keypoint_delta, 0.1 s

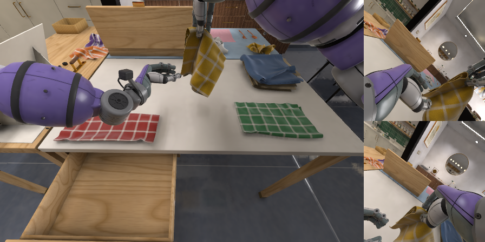R 46 140 441, -1 97 26, -6 -26 96, 1, tips 14 42 122, 21 57 125, 4 57 125, -13 53 121. L -25 248 414, 90 14 42, 42 -1 -91, 27, tips 15 -26 124, 21 -68 125, 4 -68 125, -13 -68 122. Base. Head 0 50. Camera 1252, 0 77 64, 100 0 0

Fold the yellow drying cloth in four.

R500500500500499504500501496t502511496i499489496m500496498r500500501 L502501502502500495498500503t500500500i500500500m500501500r500500500 E501499
